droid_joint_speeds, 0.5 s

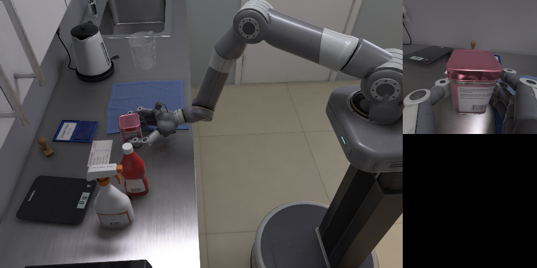R joints 28 72 4 91 -18 -70 116, 808 -181 53, 96 13 -26, 13 -99 0, 69, tips 0 -44 176, 30 56 178, 0 48 178, -30 48 178. Torso joints 934. Camera 595 714 963, -3 -69 -72, -100 6 -1

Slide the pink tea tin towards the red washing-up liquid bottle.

[-0.06, -0.09, 0.04, 0.21, 0.21, -0.08, -0.12, 0.65, 0.000, 0.000, 0.000, 0.000, 0.000, 0.000, 0.000, 0.000, 0.000, 0.000, 0.000, 0.000, -0.001]
